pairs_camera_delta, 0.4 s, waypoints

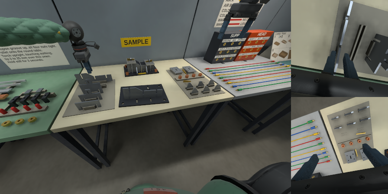R 436 -310 494, 0 74 67, -99 10 -12, 110. L -356 -169 620, 0 74 67, 22 65 -73, 20. Camera 389, 0 -74 -67

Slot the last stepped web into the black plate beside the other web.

R: position x=+0 y=+0 z=-1 rotation rx=+0.1 ry=+0.0 rz=+0.0 | L: position x=+0 y=+39 z=+36 rotation rx=+0.0 ry=-0.6 rz=-0.2
